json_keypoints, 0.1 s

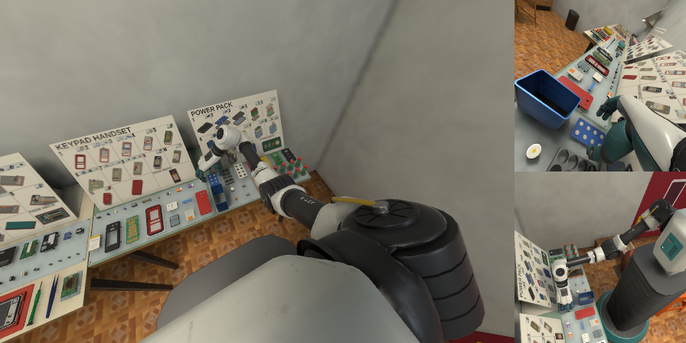R 534 -65 856, -1 2 -100, 9 100 2, 55, tips 15 12 124, 24 82 125, 6 83 125, -10 40 66, -22 39 60. Base. Head -29 54. Camera 60 -38 1506, 50 -28 -82, -48 -88 0
{"arm": {"points": [534.6, -67.1, 975.8, 530.3, -102.6, 855.2, 536.9, -27.7, 856.4], "thumb": [15.0, 11.9, 124.4], "index": [23.6, 81.7, 125.3], "middle": [6.0, 82.6, 125.4], "ring": [-10.2, 39.9, 65.9], "little": [-21.7, 39.0, 60.1]}, "base": [0.0, 0.0, 0.000], "head": [-0.500, 0.950]}

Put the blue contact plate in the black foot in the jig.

{"arm": {"points": [537.9, -66.3, 962.0, 534.8, -99.4, 841.5, 541.2, -29.3, 842.6], "thumb": [15.0, 14.9, 124.4], "index": [23.6, 78.7, 125.3], "middle": [6.0, 79.8, 125.4], "ring": [-10.2, 40.0, 65.8], "little": [-20.6, 39.0, 59.1]}, "base": [0.0, -0.1, 0.000], "head": [-0.498, 0.951]}
